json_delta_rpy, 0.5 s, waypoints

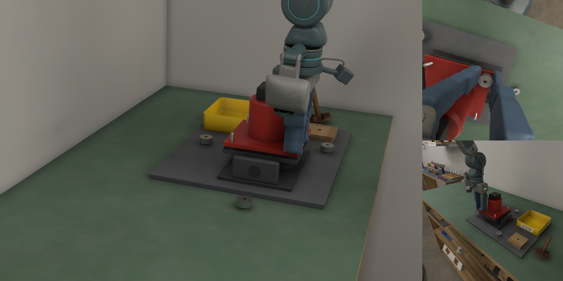R 505 151 88, 0 0 -100, -27 96 0, 24. Camera 40 1086 488, 53 -77 -36, -82 -58 4

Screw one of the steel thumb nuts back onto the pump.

{"arm": {"position": {"x": 13.6, "y": 2.6, "z": -0.4}, "rotation": {"roll": 0.0, "pitch": 0.2, "yaw": -59.7}, "grip": 0.00}}
